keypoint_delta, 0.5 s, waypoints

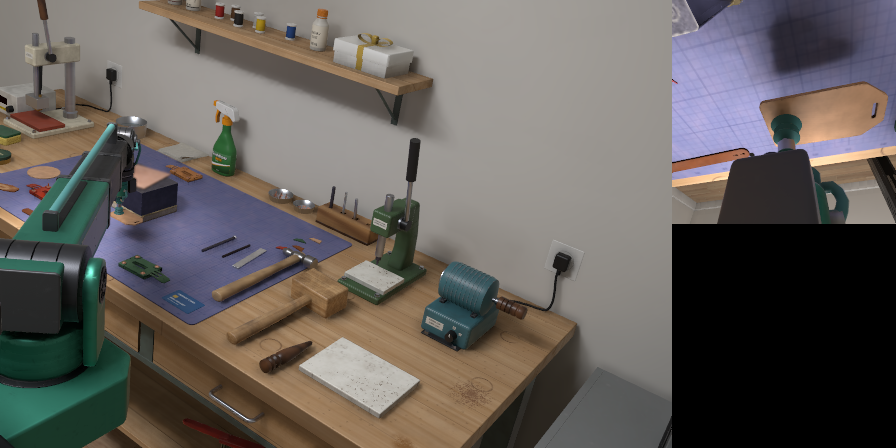R -425 850 1684, 0 100 0, 80 0 -59, 0. Camera 1792, 6 43 90, 99 -15 0

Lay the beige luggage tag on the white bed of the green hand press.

R673448487509501494509499494
